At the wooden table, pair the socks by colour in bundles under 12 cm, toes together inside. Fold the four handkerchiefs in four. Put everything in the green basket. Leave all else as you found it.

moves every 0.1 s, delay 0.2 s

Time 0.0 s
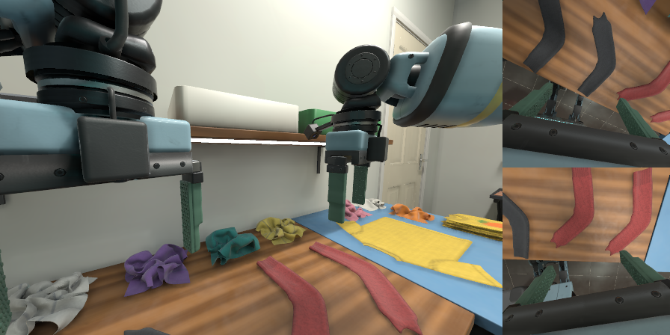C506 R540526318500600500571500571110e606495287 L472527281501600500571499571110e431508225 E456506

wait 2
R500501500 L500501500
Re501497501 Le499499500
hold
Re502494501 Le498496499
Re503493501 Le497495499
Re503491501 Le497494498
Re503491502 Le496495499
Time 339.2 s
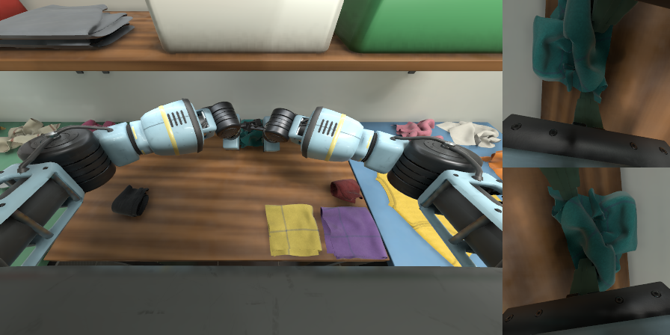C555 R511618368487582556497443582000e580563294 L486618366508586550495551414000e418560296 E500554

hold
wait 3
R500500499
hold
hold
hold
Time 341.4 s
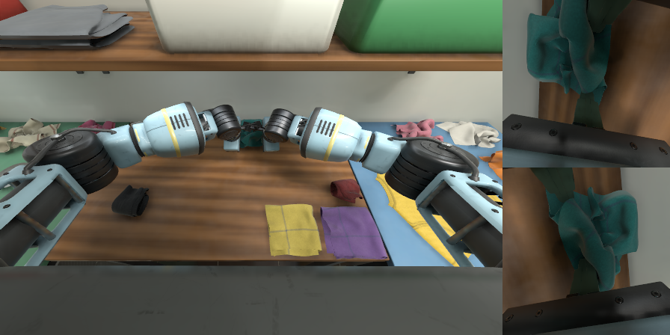C555 R511619368487582556497443582000e580564294 L485620366508586550495551414000e417560296 E500554

R494501490 L482502491
R494501490 L480502491
R493501489 L481502491
R494501490 L481502491
R494501490 L481502491
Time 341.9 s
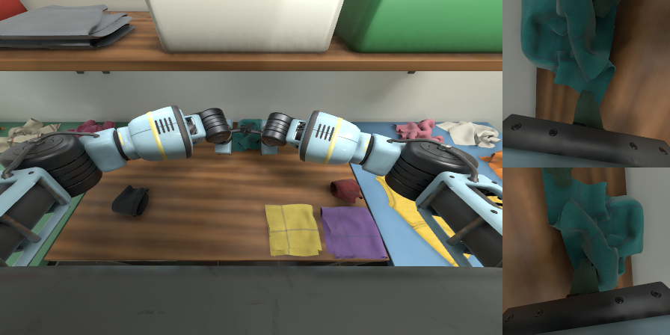C555 R508619364487582556497443582000e581565294 L477620362508586551495551414000e407561293 E500554

R494501490 L481502491
R494501490 L482502491
R494501490 L482502491
R493501489 L481502491
R494501490 L480502491
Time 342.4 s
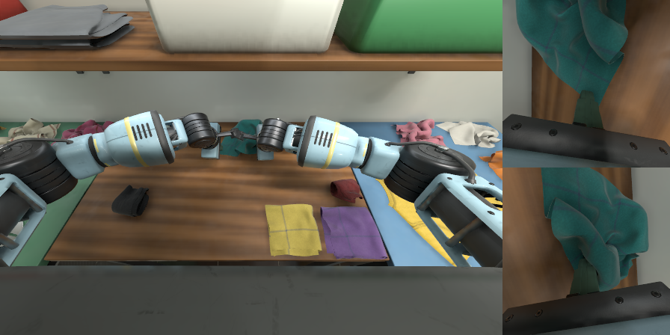C555 R505619358487582556497443582000e580566294 L468620357508586551495551414000e397560288 E500554

R494501490 L481502491
R494501490 L481502491
R494501490 L481502491
R493501490 L481502490
R493501490 L482502490
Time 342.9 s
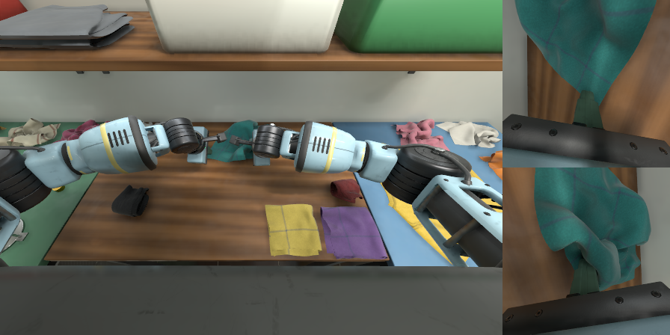C555 R502619352488582556497443582000e580567293 L457620353508586551495551414000e388560283 E500554

R494501489 L481502491
R495501491 L484502492
R496501494 L488502494
R498501497 L493502497
hold
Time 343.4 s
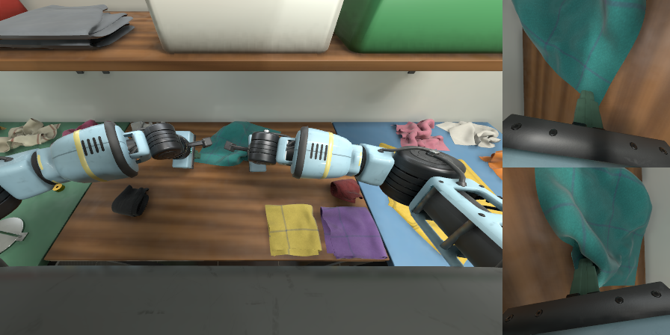C555 R499619347487582556497443582000e578568293 L448620348508586551495551414000e380559277 E500554

hold
hold
hold
R500499498499500500500 L499499499498500500500
R500497496498500500500 L499497498497500500500
R500495495496499499500 L499494497497500501500
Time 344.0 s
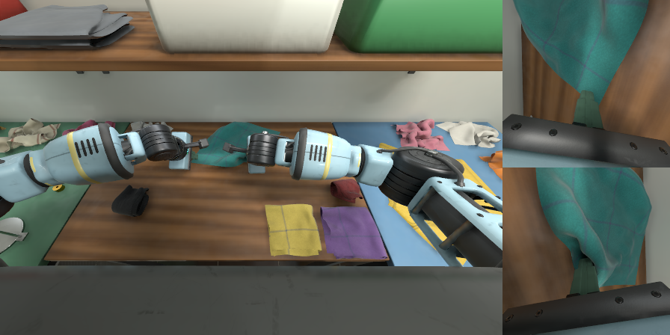C555 R498619346488582556497443582000e578568293 L447620348508586550495551414000e380559277 E500554

R501494493495499498510 L500493496495501501510
R501495492493499498508 L501494497493501501508
R502498492491499498513 L501496498492501502507
R505499493489498497500 L501498498491502502500
R507500492487498497510 L501499498489502502514
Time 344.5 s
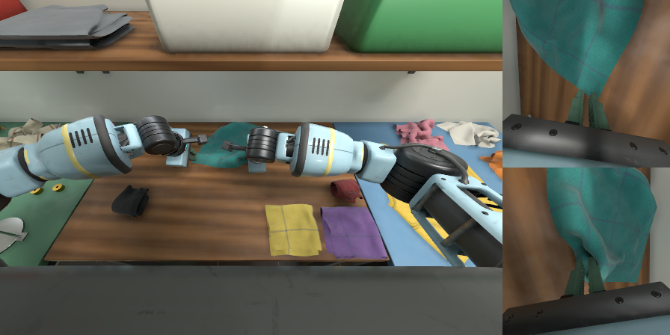C555 R499617343489587547494452587006e578565294 L447617346507591542493542410006e381556279 E500554

R509501492487498496500 L501499498488502502500
R510501493487498496508 L502499498488502503509
R509500494487498496500 L502499498488502502500
R506500494488498497500 L501499498489502502500
R503502496490498497500 L500501498491502502500
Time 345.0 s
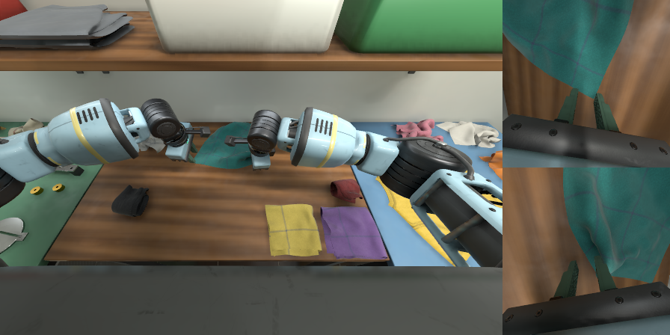C555 R503617338494597525488475596030e577563295 L448616345504598521488522403031e387554284 E500554

R502503499491498497500 L500502498493502502500
R501505500492499498500 L499504498494501501500
R500506501493499498503 L500505498494501501503
R500506503 L500506499496501501500
R499504504498500499500 L500505500498500501500
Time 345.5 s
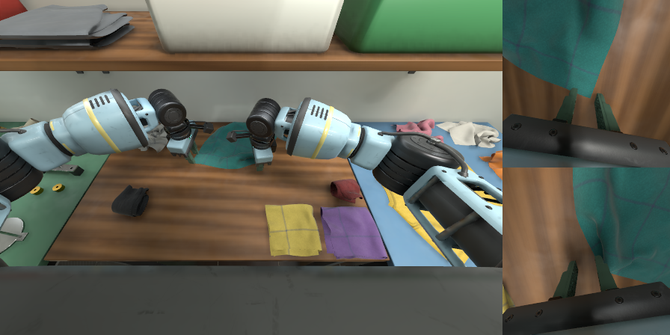C555 R504618337498600507484493598031e572563296 L448617344501600506484506401031e392554287 E500554

R499503505 L500504500
R499501507 L500503500
R499500509
R498500511 L500502500
R498500511 L500502500
